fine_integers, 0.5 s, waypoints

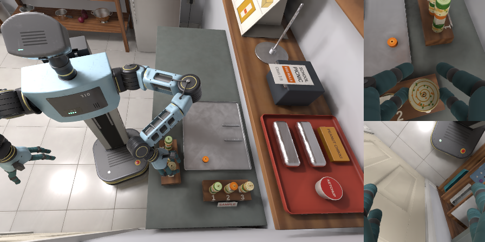R 302 -220 273, 0 0 -100, -39 92 0, 112, tips 19 -66 131, 19 66 131, -19 66 131, -19 -66 131. L 470 298 203, 31 57 -76, 88 -48 0, 26, tips 19 22 131, 19 -21 130, -19 -26 131, -19 26 131. Base. Camera 671 181 1027, -43 24 -87, 36 93 8
30196,-21973,27320,6233,-30756,-28,11170,1857,-6587,13115,1857,6574,13120,-1857,6575,13119,-1857,-6573,13120,47050,29775,20329,-22921,-13525,-8379,2648,1892,2177,13066,1857,-2091,12974,-1857,-2590,13091,-1857,2560,13112,0,0,0

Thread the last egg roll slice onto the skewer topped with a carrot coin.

30193,-21957,27324,6230,-30743,-15,11170,1857,-6583,13117,1857,6567,13123,-1857,6567,13123,-1857,-6567,13123,47067,29626,15927,-22929,-13526,-8393,2644,1892,2175,13069,1857,-2017,13013,-1857,-2038,13008,-1857,2024,13014,14,-6,-6
